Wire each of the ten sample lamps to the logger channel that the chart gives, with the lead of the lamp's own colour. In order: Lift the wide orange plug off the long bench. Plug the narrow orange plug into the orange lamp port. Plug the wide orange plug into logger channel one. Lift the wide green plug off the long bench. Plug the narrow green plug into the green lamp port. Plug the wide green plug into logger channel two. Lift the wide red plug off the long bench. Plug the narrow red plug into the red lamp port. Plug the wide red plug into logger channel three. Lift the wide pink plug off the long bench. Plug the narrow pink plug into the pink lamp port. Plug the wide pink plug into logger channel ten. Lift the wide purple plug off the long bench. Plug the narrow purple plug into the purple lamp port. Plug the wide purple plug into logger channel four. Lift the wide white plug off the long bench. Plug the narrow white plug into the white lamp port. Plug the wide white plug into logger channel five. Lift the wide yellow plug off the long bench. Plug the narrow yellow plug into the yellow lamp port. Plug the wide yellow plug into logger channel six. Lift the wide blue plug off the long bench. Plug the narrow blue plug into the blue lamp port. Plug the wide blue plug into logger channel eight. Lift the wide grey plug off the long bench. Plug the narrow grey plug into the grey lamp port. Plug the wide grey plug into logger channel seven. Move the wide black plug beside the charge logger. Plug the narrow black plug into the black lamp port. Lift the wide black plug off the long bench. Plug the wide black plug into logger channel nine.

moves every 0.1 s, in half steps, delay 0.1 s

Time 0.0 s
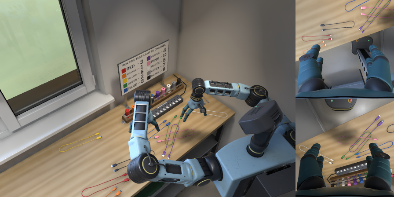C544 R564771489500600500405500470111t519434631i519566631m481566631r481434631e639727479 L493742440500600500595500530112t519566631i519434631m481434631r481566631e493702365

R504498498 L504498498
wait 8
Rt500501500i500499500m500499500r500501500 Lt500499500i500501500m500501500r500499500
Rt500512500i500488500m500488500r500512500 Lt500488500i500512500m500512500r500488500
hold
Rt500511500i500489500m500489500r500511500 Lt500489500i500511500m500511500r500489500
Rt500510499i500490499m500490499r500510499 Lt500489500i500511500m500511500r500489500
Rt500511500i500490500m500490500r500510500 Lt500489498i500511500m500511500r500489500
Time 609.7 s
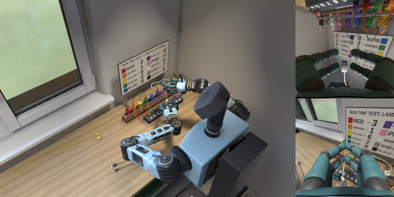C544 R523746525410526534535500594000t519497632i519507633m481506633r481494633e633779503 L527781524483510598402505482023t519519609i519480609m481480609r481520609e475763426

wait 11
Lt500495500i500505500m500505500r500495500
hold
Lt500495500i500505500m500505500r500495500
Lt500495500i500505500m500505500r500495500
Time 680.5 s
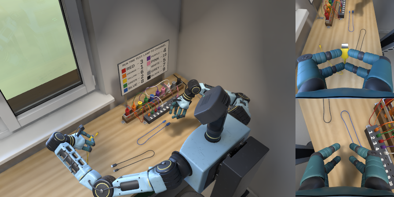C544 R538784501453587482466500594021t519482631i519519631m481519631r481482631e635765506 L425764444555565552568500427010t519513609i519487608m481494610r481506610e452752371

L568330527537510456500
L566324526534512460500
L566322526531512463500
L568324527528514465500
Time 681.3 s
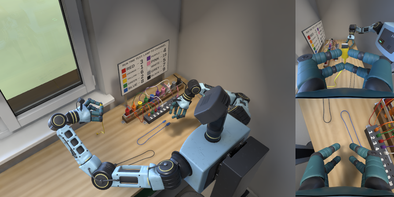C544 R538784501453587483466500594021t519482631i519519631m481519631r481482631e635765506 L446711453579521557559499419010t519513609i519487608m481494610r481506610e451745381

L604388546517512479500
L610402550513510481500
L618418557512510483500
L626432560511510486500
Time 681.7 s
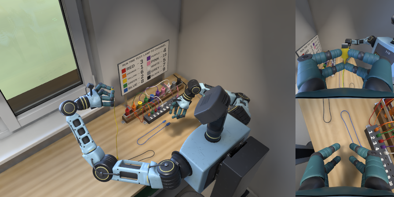C544 R538784501453587483466500594021t519482631i519519631m481519631r481482631e635765506 L462694460584509553553499415010t519513609i519487608m481494610r481506610e451743389

L635450566508508489500
L646464570506506490500
L655480575
L660492577
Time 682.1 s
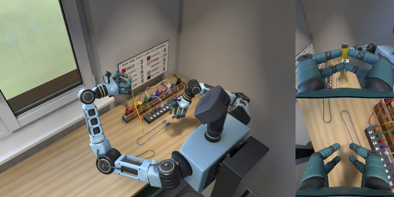C544 R538784501453587483466500594021t519482631i519519631m481519631r481482631e635765506 L483686470587502549549500413010t519513609i519487608m481494610r481506610e454744398

L658500576
L650508573
L637514566
L622520557
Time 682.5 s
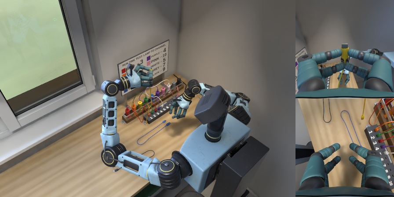C544 R538784501453587483466500594021t519482631i519519631m481519631r481482631e635765506 L507686482587501548548500413010t519513609i519487608m481494610r481506610e458745407

L601524545
L581526535
L558528524
L536528512
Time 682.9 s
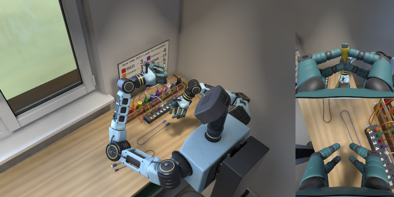C544 R538784501453587482466500594021t519482631i519519631m481519631r481482631e635765506 L523689490587500549549500413010t519513609i519487608m481494610r481506610e463747414

L513530500
L492532488
L468534475
L448534465e481528456
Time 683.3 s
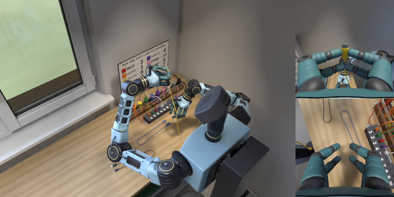C544 R538784501453586482466500594021t519482631i519519631m481519631r481482631e635765506 L525694490587500549549500413010t519513609i519487608m481494610r481506610e463750414

L430534456
L419534450
L414532445
L413530446
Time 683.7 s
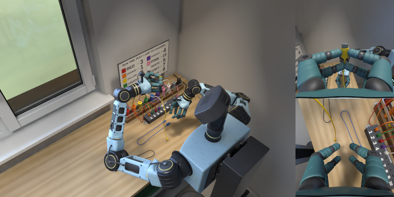C544 R538784501453586482466500594021t519482631i519519631m481519631r481482631e635765506 L514700484587500549549500413010t519513609i519487608m481494610r481506610e460755406

L416526449
R504502498 L422524453
R512512501498496505500 L431522457
R523528502495492513500 L440520462
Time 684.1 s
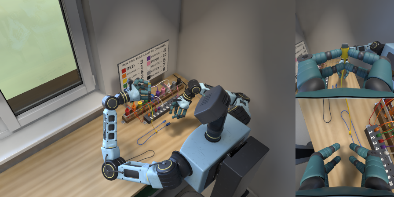C544 R538785501453586482466500594021t519482631i519519631m481519631r481482631e635765506 L501704477587500550550500413010t519513609i519487608m481494610r481506610e458759398

R543558506488482526500 L449516467
R558582510483476535500 L458516471
R552592506485478534500 L467514478
R530586499489482527500 L474514483
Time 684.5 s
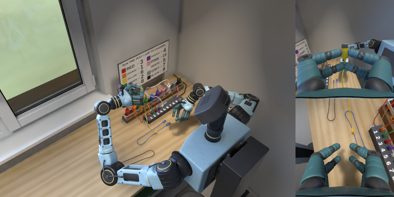C544 R544793502444578472457502590021t519482631i519519631m481519631r481482631e646763501 L493707472587500549549500413010t519513609i519487608m481494610r481506610e457761393

R498572487493490519500 L483512488
R475556479 L489512492
R467540478 L496510495
R473526480 L498506496
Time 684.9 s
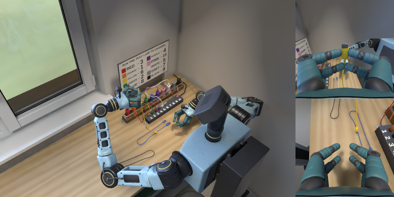C544 R544805500438570465451500587021t519482631i519519631m481519631r481482631e651764496 L490709470587500549549500413010t519513609i519487608m481494610r481506610e457762390

R482514486
hold
hold
hold
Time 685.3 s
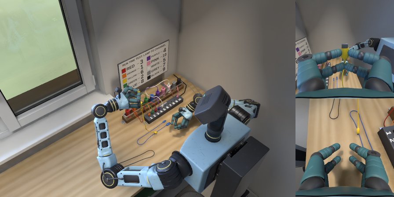C544 R541807499438570465451500587021t519482631i519519631m481519631r481482631e648769495 L490710470587500549549500413010t519513609i519487608m481494610r481506610e457763390

hold
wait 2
L500500496
hold
R501500497
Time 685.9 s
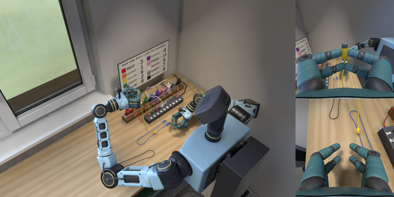C544 R541807499438570465451500587021t519482631i519519631m481519631r481482631e648769495 L489710470587500549549500413010t519513609i519487608m481494610r481506610e457763390

hold
hold
hold
R491500495504502498500
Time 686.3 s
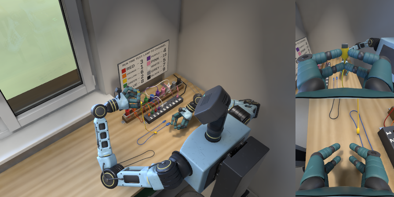C544 R541807498438571465451500587021t519482631i519519631m481519631r481482631e648769495 L489710470587500549549500413010t519513609i519487608m481494610r481506610e457763390

R479500492509504496500
R455502488517508494500
R434504482523512492500
R417504479529516491500
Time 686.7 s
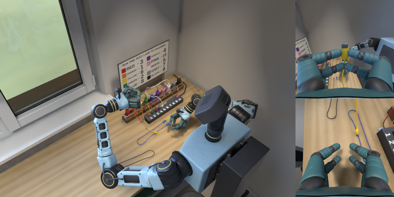C544 R537808498439574470453497588021t519482631i519519631m481519631r481482631e646771496 L489710470587500549549500413010t519513609i519487608m481494610r481506610e457763390

R407504477533518491500
R405502476535518490500
R403502477535518490500
R406504478535518490500
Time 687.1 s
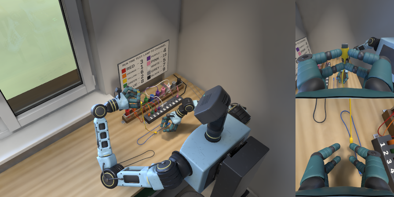C544 R523809495442581488460485591021t519482631i519519631m481519631r481482631e632779498 L489710470587500549549500413010t519513609i519487608m481494610r481506610e457763390

R409508481531518492500
R422516484526514494500
R438524490518510496500
R458528496512506497500
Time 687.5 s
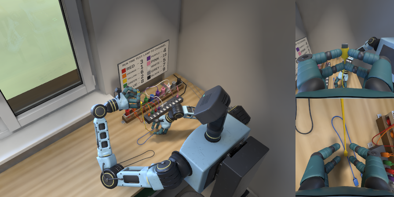C544 R509811493446584506467472590021t519482631i519519631m481519631r481482631e614785497 L489710470587500549549500413010t519513609i519487608m481494610r481506610e457763390

R473530499 L504498498
R485524501
R492516502
R496508500
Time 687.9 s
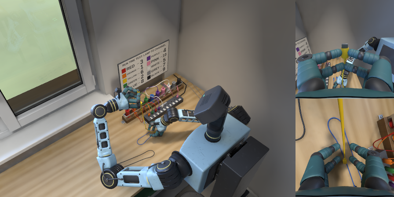C544 R504816493447584510468469590021t519482631i519519631m481519631r481482631e607787495 L489710470587500549549500413010t519513609i519487608m481494610r481506610e457763390

hold
hold
R502500499
hold
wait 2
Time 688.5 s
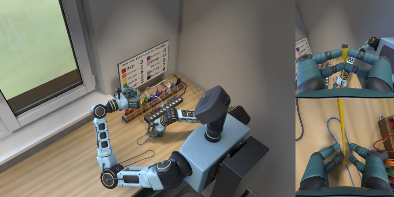C544 R503817493447584510469469590021t519482631i519519631m481519631r481482631e607787494 L489710470587500549549500413010t519513609i519487608m481494610r481506610e457763390

R506498499506504513500
R510498498512506521500t500506500i500495500m500496500r500504500
R509498496512504521500
R507498497509502514500t500506500i500495500r500504500
Rt500506500i500495500m500496500r500504500
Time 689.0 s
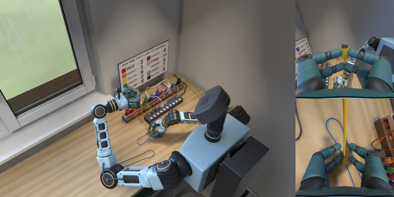C544 R504816493441580515473463589014t519486631i519516631m481517631r481484631e611788493 L489710470587500549549500413010t519513609i519487608m481494610r481506610e457763390

Rt500506500i500495500m500496500r500504500
Rt500506500i500495500r500504500
Rt500505499i500495500m500496500r500504500
Ri500495500m500496500r500504500
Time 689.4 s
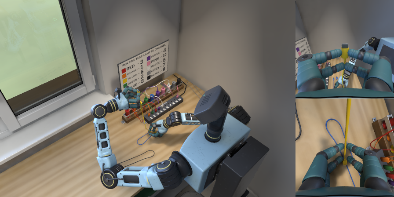C544 R504816493439578517474461588002t519492631i519511631m481513631r481488631e612789493 L489710470587500549549500413010t519513609i519487608m481494610r481506610e457763390

Rt500502500i500495500m500496500r500504500
Rm500496500r500504500
Ri500497499m500499500r500501500
Rt500506497i500492496m500493497r500507497
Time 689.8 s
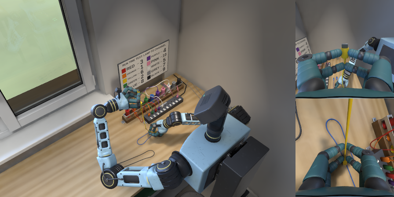C544 R504816493439578517474461588000t519494632i519508632m481510631r481491631e612789493 L489710470587500549549500413010t519513609i519487608m481494610r481506610e457763390

Rt500510495i500486493m500488494r500513494
Rt500512494i500482491m500483492r500517492
Ri500482491
hold
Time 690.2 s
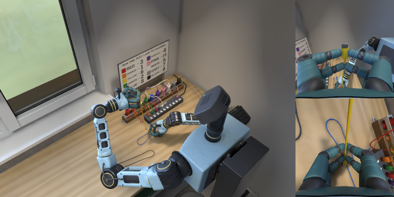C544 R504816493439578517474461588000t519496631i519506631m481509631r481492631e612789493 L489710470587500549549500413010t519513609i519487608m481494610r481506610e457763390

R502496499r500516492
R500486500
R497470504 L500500500
R494442507 L491500504500494500500
R491416513 L476502509500488500500
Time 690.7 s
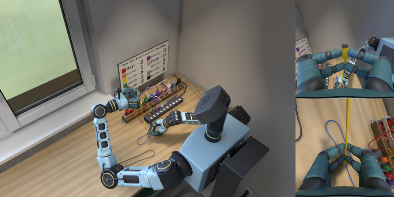C544 R504814493439578517474461588000t519496631i519506631m481509631r481492631e611788493 L489710470587500549549500413010t519513609i519487608m481494610r481506610e457763390

R488396517500502500500 L449506519500476500500
R484386523499508503500 L427510528500466500500
R483394535498524510500e455478521 L407514537501456502500
R480408551499544521500 L396516542501450502500
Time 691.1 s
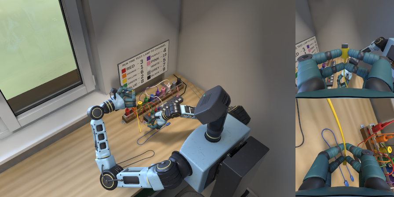C544 R502798496439577518476461589000t519496631i519506631m481509631r481492631e606785496 L481711474580500560560500420010t519513609i519487608m481494610r481506610e457762388

R480426569497566535500 L391518545500446500500e491492471
R480438585497580546500 L391516545500446500500
R480446594497586559500 L388516544500446500500
R482448597499586567500 L390516543500446500500
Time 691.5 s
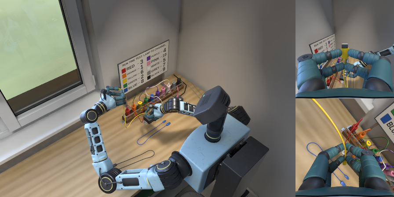C544 R498786508436567537514462591000t519496631i519506631m481509631r481492631e601785497 L463714481561500579579500439010t519513609i519487608m481494610r481506610e455761384

R484450601499580578500e490532456 L392516542500446500500
R484452601501572581500e490530456 L398516542501450502500
R482460602505560580500e487524459 L416512533501458502500
R477474597507546572500e480520463 L439508525500468500500
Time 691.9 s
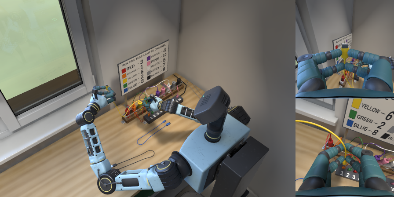C544 R495778524436542565563479575000t519496631i519506631m481509631r481492631e598789490 L446716489538500593593500462010t519513609i519487608m481494610r481506610e455760383

R466496591508530554500e473508475 L465504514500480500500
R457518582506518535500e466498489
R454536571504508518500 L496500502
R459544557
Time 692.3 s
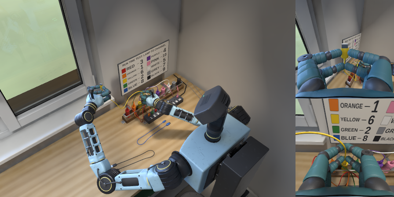C544 R489777539440522577578497562000t519496631i519506631m481509631r481492631e594791486 L439717491528500596596500472010t519513609i519487608m481494610r481506610e455760383

R471540536
R485532520
hold
hold
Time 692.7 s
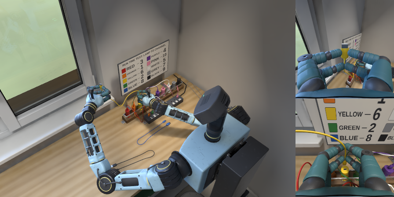C544 R484782545440520577579498562000t519496631i519506631m481509631r481492631e590790486 L439717491527500596596500473010t519513609i519487608m481494610r481506610e455760382

hold
hold
hold
hold
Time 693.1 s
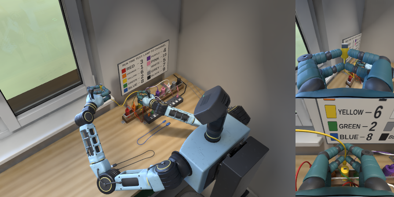C544 R484783546440520577579498562000t519496631i519506631m481509631r481492631e590790486 L439717491527500596596500473010t519513609i519487608m481494610r481506610e455760382

hold
hold
R504500500 L507498501
hold
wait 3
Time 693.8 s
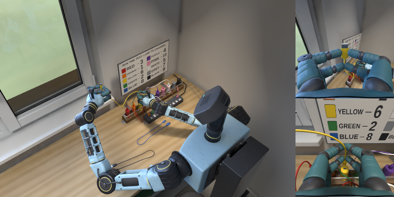C544 R484784546440520577579498562000t519496631i519506631m481509631r481492631e590790486 L439717492527500596596500473010t519513609i519487608m481494610r481506610e455760382

R504502498499500498500
R504508498498498496500
R505514497498498492500
R505520497498498490500
R504520498
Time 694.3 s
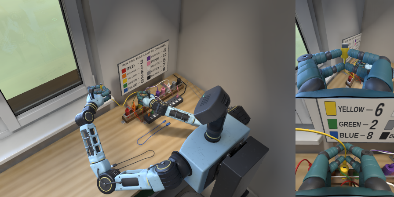C544 R485785545440522577578496562000t519496631i519506631m481509631r481492631e591790486 L439717492527500596596500473010t519513609i519487608m481494610r481506610e455760382

R502516499
R501510502
R499508503499500498500
R500506504
